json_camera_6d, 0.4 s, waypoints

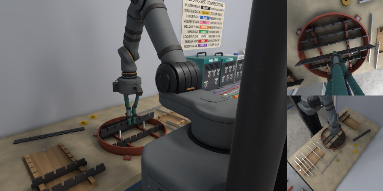R -58 114 869, 1 95 30, 32 -29 90, 11. Base. Camera 440, -1 -95 -30
{"arm": {"position": [-0.058, 0.114, 0.869], "rotation": [-0.948, -0.087, 0.307, 0.319, -0.286, 0.904], "gripper": 0.011}, "base": [0.000, 0.000, 0.000]}

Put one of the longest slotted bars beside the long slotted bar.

{"arm": {"position": [-0.057, 0.117, 0.869], "rotation": [-0.948, -0.088, 0.306, 0.318, -0.285, 0.904], "gripper": 0.000}, "base": [0.000, 0.000, 0.000]}
